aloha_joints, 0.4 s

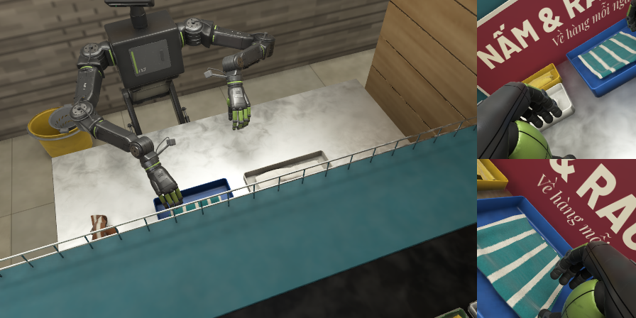R joints 83 22 -80 59 -121 48 -151, 726 -119 948, 20 5 -98, 95 24 20, 41, tips 15 19 124, 21 75 125, 4 75 125, -12 76 121, -27 78 109. L joints 77 57 -63 115 -120 71 -127, 530 198 1030, 15 -18 -97, -98 9 -17, 52, tips 15 -14 125, 21 -80 126, 4 -80 126, -13 -81 121, -28 -83 110. Torso joints 384. Base. Camera 1582 -212 2164, -59 24 -77, 40 92 -2
[1.351, 1.002, -1.093, 2.001, -2.087, 1.233, -2.208, 0.54, 0.015, -0.014, 0.125, 0.021, -0.080, 0.126, 0.004, -0.080, 0.126, -0.013, -0.081, 0.121, -0.028, -0.083, 0.110, 1.452, 0.391, -1.404, 1.022, -2.104, 0.834, -2.636, 0.43, 0.015, 0.019, 0.124, 0.021, 0.075, 0.125, 0.004, 0.075, 0.125, -0.012, 0.076, 0.121, -0.027, 0.078, 0.109, 0.384, 0.000, 0.000, 0.000]

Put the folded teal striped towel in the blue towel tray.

[1.350, 1.003, -1.092, 2.001, -2.087, 1.231, -2.208, 0.54, 0.015, -0.013, 0.125, 0.021, -0.079, 0.126, 0.004, -0.080, 0.126, -0.013, -0.080, 0.122, -0.028, -0.082, 0.110, 1.457, 0.320, -1.402, 0.952, -2.074, 0.819, -2.681, 0.43, 0.015, 0.019, 0.125, 0.021, 0.075, 0.125, 0.004, 0.075, 0.125, -0.013, 0.076, 0.121, -0.027, 0.078, 0.109, 0.384, 0.000, -0.001, -0.035]
